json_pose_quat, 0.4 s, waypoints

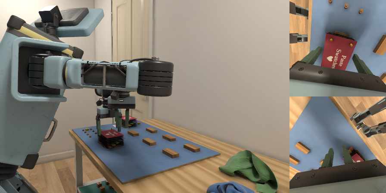R 340 -181 142, 0 0 -100, -86 51 0, 28. L 357 3 69, 0 1 -100, 100 4 0, 100. Base. Camera -22 -947 358, 52 85 -11, 85 -53 1
{"right": {"position": [0.340, -0.181, 0.142], "rotation": [0.000, 0.493, -0.870, 0.000], "gripper": 0.028}, "left": {"position": [0.357, 0.003, 0.069], "rotation": [0.001, -0.694, -0.720, -0.004], "gripper": 0.100}, "base": [0.000, 0.000, 0.000]}

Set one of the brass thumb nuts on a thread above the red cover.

{"right": {"position": [0.341, -0.181, 0.142]}, "left": {"position": [0.352, 0.045, 0.099], "rotation": [0.001, -0.601, -0.799, -0.003]}}
